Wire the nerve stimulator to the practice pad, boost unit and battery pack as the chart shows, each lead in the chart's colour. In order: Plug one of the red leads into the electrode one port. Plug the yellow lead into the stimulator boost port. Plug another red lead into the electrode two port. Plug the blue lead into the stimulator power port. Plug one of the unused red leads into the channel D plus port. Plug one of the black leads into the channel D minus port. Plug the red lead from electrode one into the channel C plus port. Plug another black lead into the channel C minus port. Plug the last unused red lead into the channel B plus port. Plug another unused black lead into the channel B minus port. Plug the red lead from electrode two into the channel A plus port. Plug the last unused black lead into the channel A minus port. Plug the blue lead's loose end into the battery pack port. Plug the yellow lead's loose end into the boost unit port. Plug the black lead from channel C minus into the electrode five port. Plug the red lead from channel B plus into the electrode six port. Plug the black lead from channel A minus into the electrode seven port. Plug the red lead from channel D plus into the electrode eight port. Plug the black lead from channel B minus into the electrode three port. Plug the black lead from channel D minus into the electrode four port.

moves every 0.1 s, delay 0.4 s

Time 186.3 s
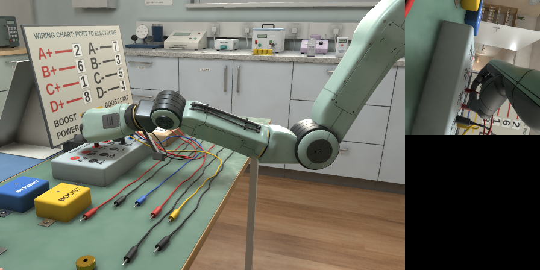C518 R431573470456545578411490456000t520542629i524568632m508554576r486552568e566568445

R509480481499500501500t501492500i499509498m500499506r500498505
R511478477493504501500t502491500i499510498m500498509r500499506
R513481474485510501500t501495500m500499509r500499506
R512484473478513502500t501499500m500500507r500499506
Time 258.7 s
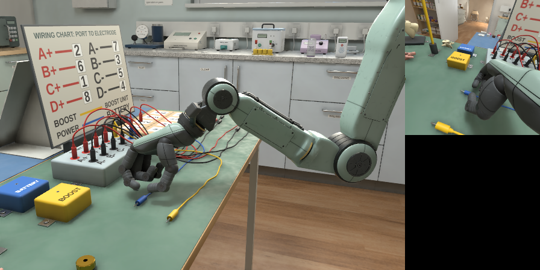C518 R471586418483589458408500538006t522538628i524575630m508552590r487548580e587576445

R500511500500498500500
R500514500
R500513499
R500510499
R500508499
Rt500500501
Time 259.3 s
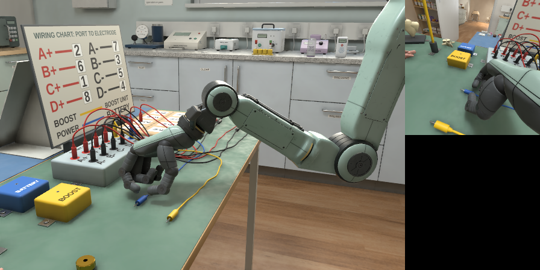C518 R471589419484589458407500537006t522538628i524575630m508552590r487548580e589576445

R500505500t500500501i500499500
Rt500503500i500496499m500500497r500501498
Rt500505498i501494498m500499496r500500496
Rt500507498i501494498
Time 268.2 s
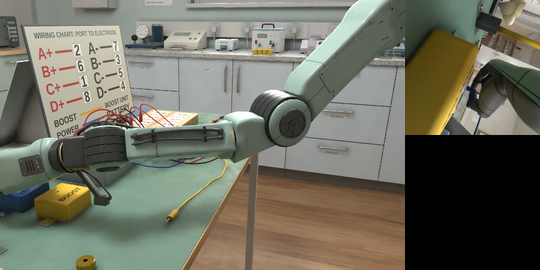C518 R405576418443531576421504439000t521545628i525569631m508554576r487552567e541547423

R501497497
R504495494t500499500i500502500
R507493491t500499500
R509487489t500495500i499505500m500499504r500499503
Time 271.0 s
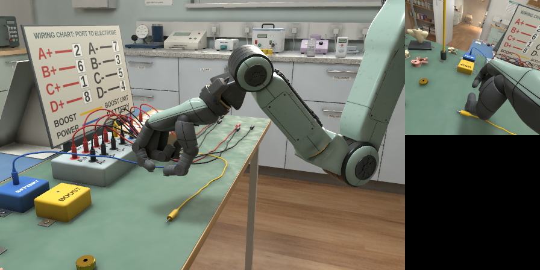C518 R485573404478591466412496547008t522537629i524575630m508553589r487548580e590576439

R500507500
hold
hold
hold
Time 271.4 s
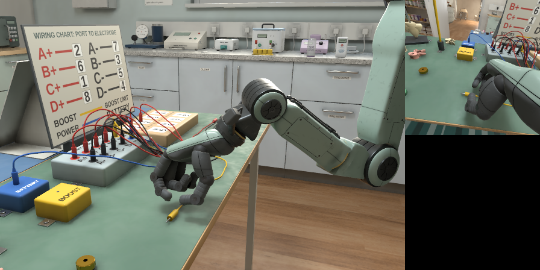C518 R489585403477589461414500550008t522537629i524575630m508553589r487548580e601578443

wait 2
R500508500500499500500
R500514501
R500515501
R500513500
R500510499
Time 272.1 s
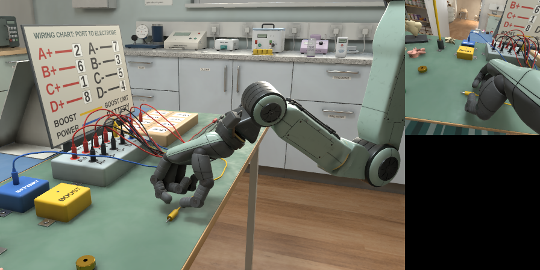C518 R489586403477589461414500550008t522537629i524575630m508553589r487548580e601578444

R500508499
R500506500
R500506500500500500500t500499501
Rt499499501
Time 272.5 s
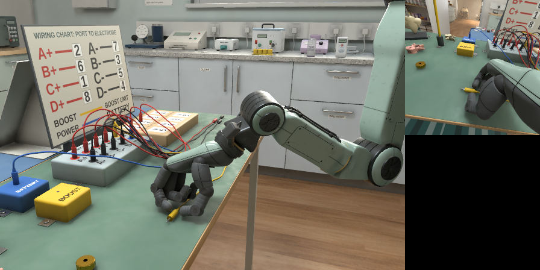C518 R489591404478589461413500550007t522537628i524575630m508553589r487548580e603578445

hold
Rt499500501i500499501
Rt499504501i500496501
hold
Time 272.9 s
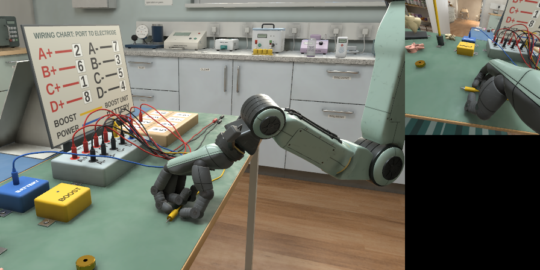C518 R489592404477589460413500549007t523538628i524575630m508553589r487548580e604578445

Ri500495500
Rt499502500i500495500
Rt499502500i501495500
Rt499502500i501495500
Rt499500500i500499500
Rt500504498i501496497m500500498r500500498
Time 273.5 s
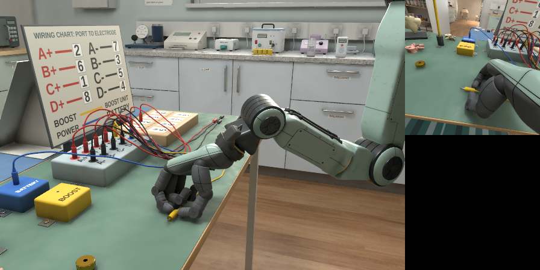C518 R489591404477589460413500550001t523541628i524570630m508553589r487548580e604578445

Rt500508496i501493495m500500496r500500496
Ri501492496
Rt500509497i501492497m500500496r500500496
R499505500m500500496r500500497
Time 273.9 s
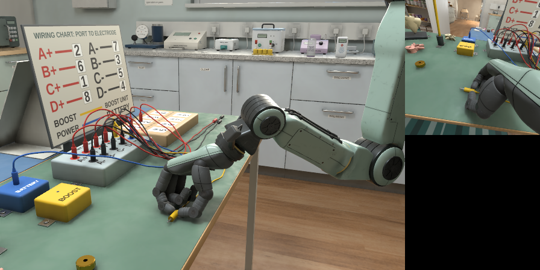C518 R489592404477589460413500550000t523541628i525567630m508553589r487548579e604578445

Rm500500496r500500497
Rt500510497m500500496r500501497
hold
Rm500500497r500501497
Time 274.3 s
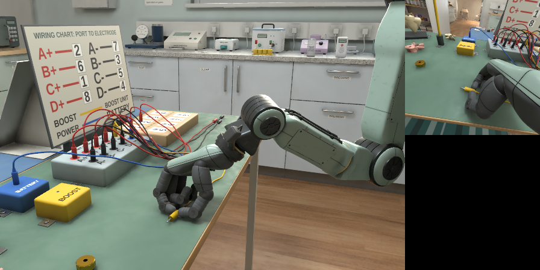C518 R489592404477589460413500550000t524542627i525566629m508553583r487548574e604578445

Ri502492496m500500497r500501497
R499503500
R500492502m500501498r500501498
R499478504501499500500
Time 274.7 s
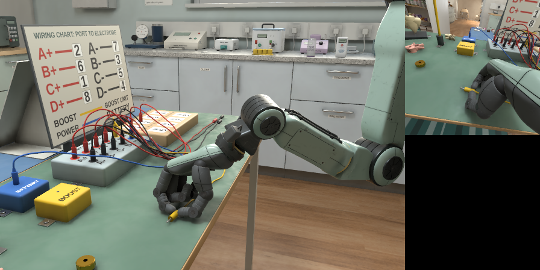C518 R489592404477589460413500550000t524542628i525566630m508553579r487549571e604578445

R493463505504498500500t500509496i500492496r500502499
R484456505510496500500t500508496i500493496
R474457503518492501500t501509496i501492496
R468462500525488501500t502510495i502491495
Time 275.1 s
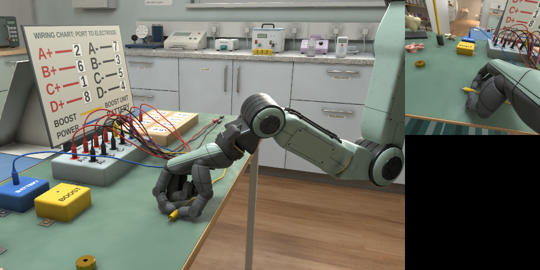C518 R489587405478589461413500549000t523543629i526566630m508554576r487551568e602578444

R467465498528487501500
R467468498528487501500t501509496i501492496
R466473498528487501500t501510495
R466478498528487502500
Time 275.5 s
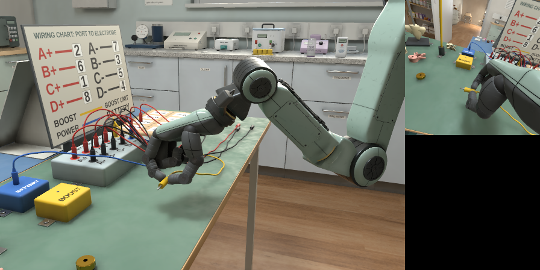C518 R481571407479595477409490540000t523543629i525566630m508554576r487552567e582574436

R467484498528487502500
R467489499528486502500i502491495
R468495499528486502500
R470500498528487502500
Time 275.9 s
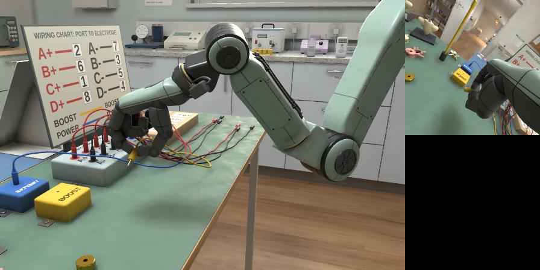C518 R466557408479597514404477514000t523543628i525567630m508554576r487552567e566566426

R471505498528487503500
R471509499528486503500
R470513500528486502500
R470518501526486502500
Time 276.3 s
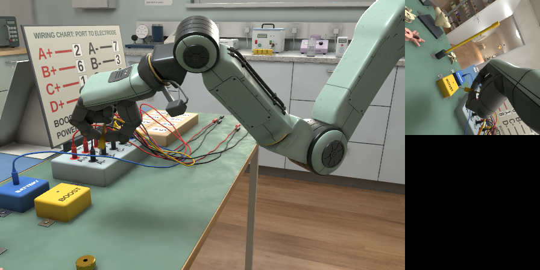C518 R451552409471582548404476483000t523543629i525567630m508554576r487552567e559561421

R472528501519489502500
R477535502512493501500
R486535501
R495530500
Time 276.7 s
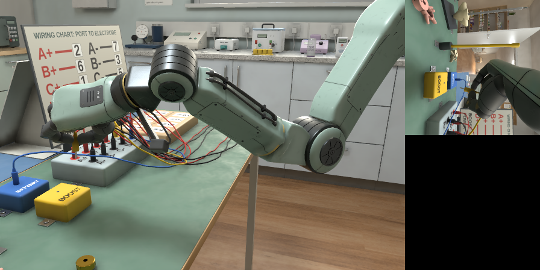C518 R438554409457556571411487456000t523543629i525567630m508554576r487552567e558560421

R500519500
Rt501508495i501493496
R501503499t501505497i500496498
Rt501504498i500497499
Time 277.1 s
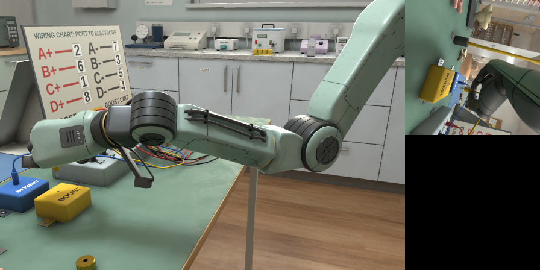C518 R429567410451543575415494448000t523543629i525567630m508554576r487552567e558560422

hold
hold
R500501500t500504498
hold
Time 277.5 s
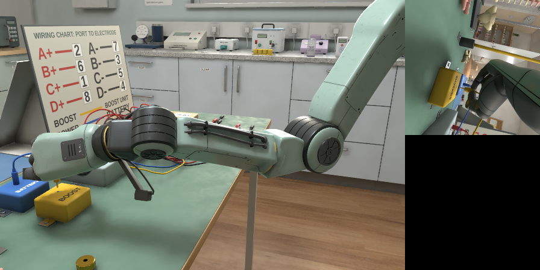C518 R429570410450544575415493447000t523542628i525567631m508554576r487552567e558561422

hold
R500504499501500501500
R500506499502500501500
R500507499
R500506499
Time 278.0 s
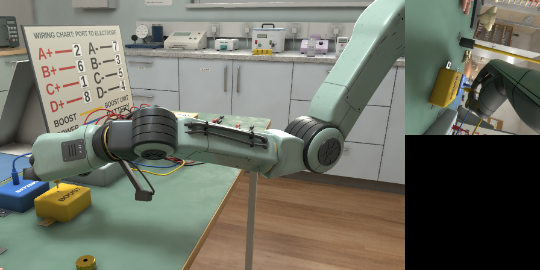C518 R429570410450544575415493447000t523542628i525567631m508554576r487552567e558561422

R500505499
R500504500
R500503500
R500503500
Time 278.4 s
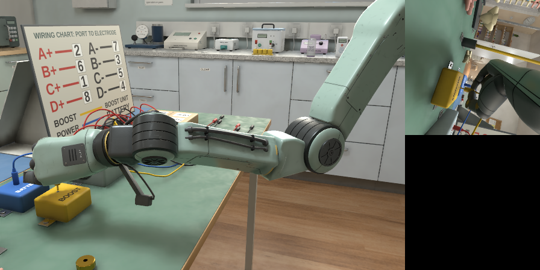C518 R429572410450542575415493447000t523542628i525567631m508554576r487552567e559561422

hold
Ri501496497
Rt501506498i501495497
Rt501507497i501494497
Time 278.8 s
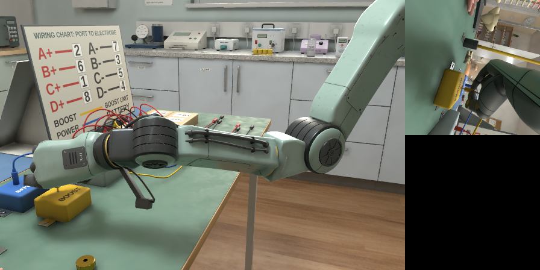C518 R429572410449542575415493447000t523542628i525567631m508554576r487552567e559561422

Ri501493496
Rt501508496i501492496
Rt501511494i502489494
R500503500t502516492i503486492r500499501
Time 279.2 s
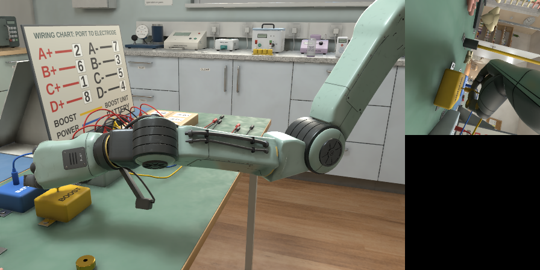C518 R429573410450542575415493447000t523543628i525567630m508554576r487552567e559561422

R500505500t502516491i503485491
Rt502517491i503484491
R499505500
R500505500r500501499
R500505500
hold
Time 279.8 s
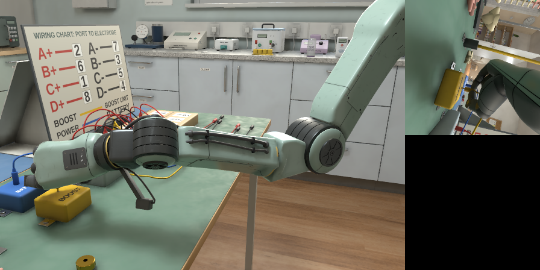C518 R429573410449542575415493447000t523543628i525567631m508554576r487551568e559561422

R500504500
R500507500
R501510500
R501512500
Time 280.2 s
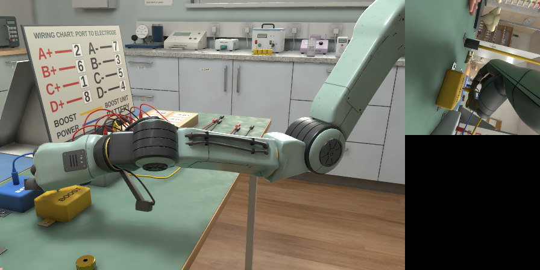C518 R429574410449542575415493447000t523544628i526567631m508554576r487552567e559561422

R501514501t504516491i502483489
R501515501
R501516501
hold
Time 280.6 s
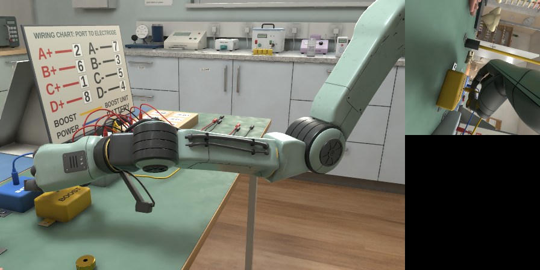C518 R429574410449542575415492447000t522544628i526567631m508554576r487552567e559561422

Rt504516492
hold
hold
R500505500t502508496i501491495
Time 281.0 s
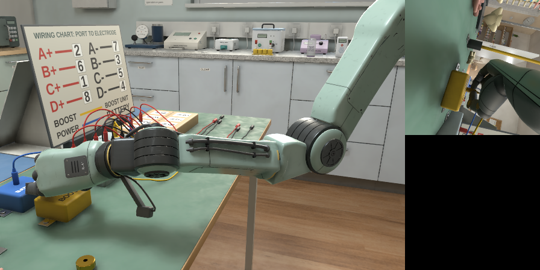C518 R429576410449542575415492447000t520544628i525567631m508554576r487552567e560561423

R500500500t501500500i500499500
R500498499t500499500i500501500
R501497497
R504495494t500499500i500501500
R506492491t500498500i500501500
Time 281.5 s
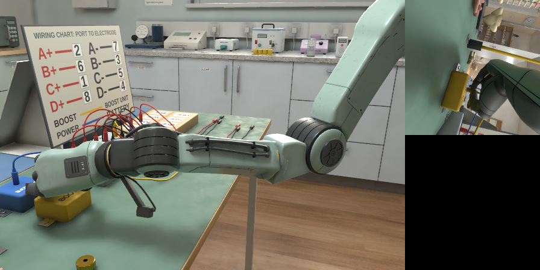C518 R429576410450542575415493447000t520543628i525568632m508554576r487552567e560561423

R508486491t501495500i500505500m500500501r500499501
R511478495t501494500i499507499m500499506r500498506
R517473513500502500500t502496500m500500507r500496508
R522473532499504500500t501499501m500500507r500497508
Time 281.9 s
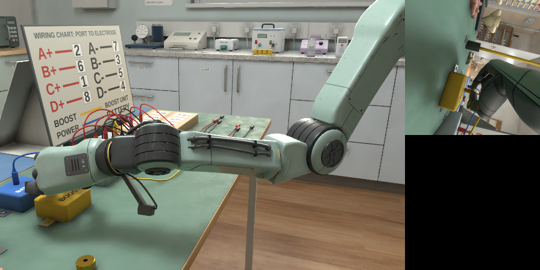C518 R432573407449542575415493447001t520542628i525570632m508554576r487552567e560562422

R525475546499505499500t501500501m499500507r500499506
R525477552499506499500m499499506r500500504
R524479553499507499500m500499504
R524480554499508499500i500499500
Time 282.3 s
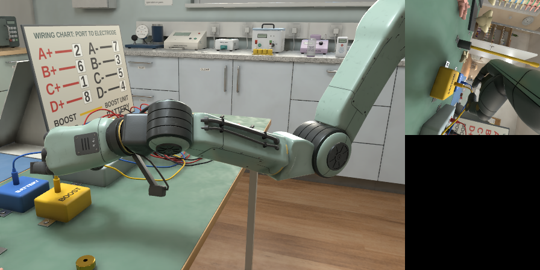C518 R440561416452543576414492450008t522537628i524576631m508553584r487548576e564564424

R525481555500508499500m500500501r500500501
R525483555500507499500
R525487555499507500500
R526490556499507500500
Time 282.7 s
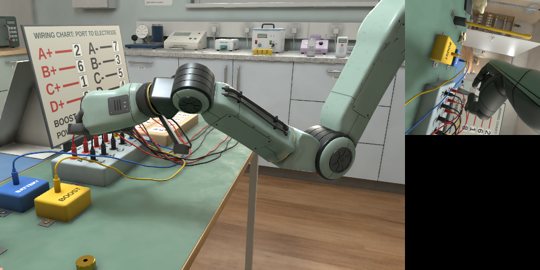C518 R449553436458545579410492457008t522537629i524576631m508552589r487548579e569569432

R526494557499507499500
R526498558499507499500
R526500557500507499500
R526501556500507499500
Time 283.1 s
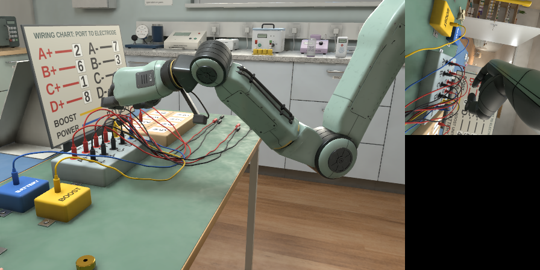C518 R460546461465547581407492465008t522537629i524576631m508552589r487548580e574572440

R526500556499507499500
R526501557499507499500
R525501556499507500500
R526501556499506500500
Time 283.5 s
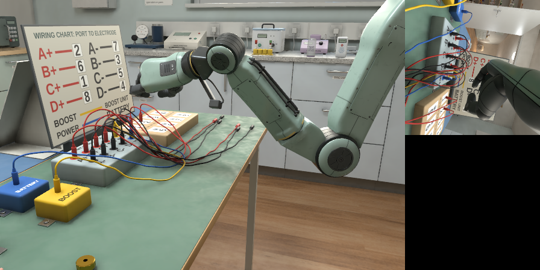C518 R472545486474549583404493474008t522537629i524576631m508552589r487548580e580574448

R526500556499506499500
R526500556500507499500
R525503556500507499500
R525507555499506499500
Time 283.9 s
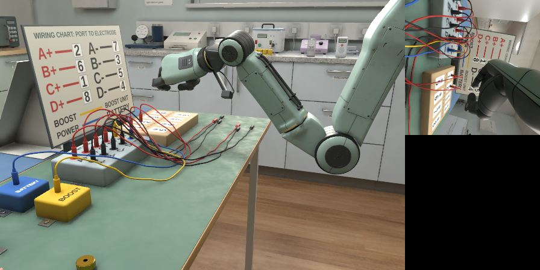C518 R483545511482551584402493483008t522537629i524576631m508552589r487548580e584575455

R525512554499506500500
R525517554499506500500
R524522552499506499500
R523526551500506499500
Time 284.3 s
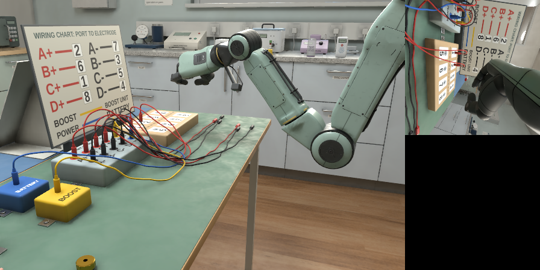C518 R495546536490552585400494492008t522537629i524576631m508552589r487548580e585574462

R522529550500506500500
R523530550499506500500
R523530549499505499500
R522531548500505499500
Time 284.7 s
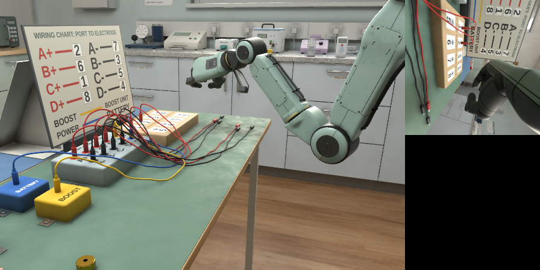C518 R507557563499554584400495502008t522537629i524576631m508552589r487548580e588574468

R519534542500504500500
R515535534500503500500
R509532520
R502527507
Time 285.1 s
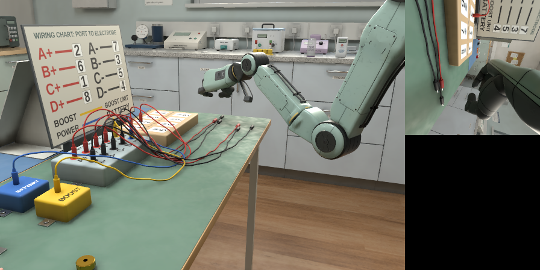C518 R516568583506555583401496510008t522537629i524576631m508552589r487548580e590573474

R499516500
hold
hold
R500501499
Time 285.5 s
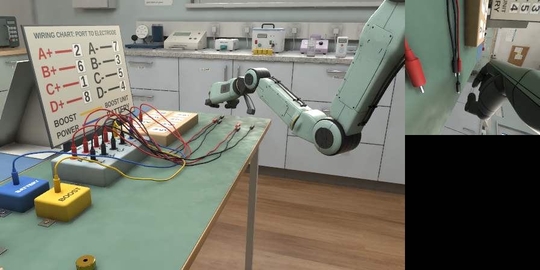C518 R520582593508556583401496513008t522537629i524576631m508552589r487548580e592573476

hold
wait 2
R500508499500501500500
R500514499500502500500
R500515499
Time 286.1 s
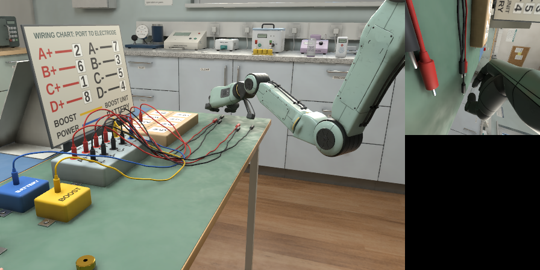C518 R520583593508556583401496512008t522537629i524576631m508552589r487548580e592573475

R500513500
R500511500
R500508500
hold
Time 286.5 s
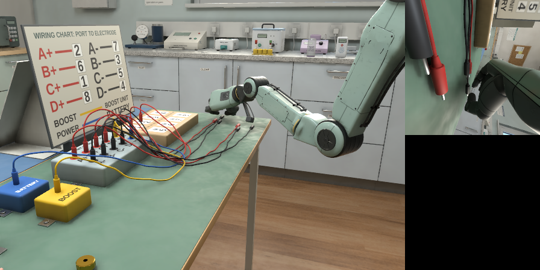C518 R520587592510556583401496514008t522537629i524576631m508552589r487548580e592573474

R500505499
Rt502500500
hold
Ri500498500
